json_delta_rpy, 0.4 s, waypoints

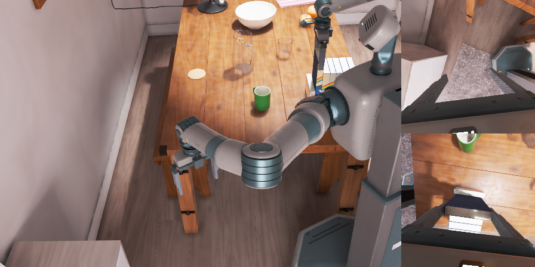R 616 -175 986, -1 0 -100, 88 -48 -1, 125. L 215 639 987, 2 -2 -100, 2 -100 2, 128. Base. Camera -779 989 2169, 69 -27 -67, -43 -90 -9

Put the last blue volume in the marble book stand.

{"right": {"position": {"x": 1.4, "y": -1.7, "z": -47.0}, "grip": 0.86}, "left": {"position": {"x": -0.4, "y": 0.2, "z": -0.1}}}
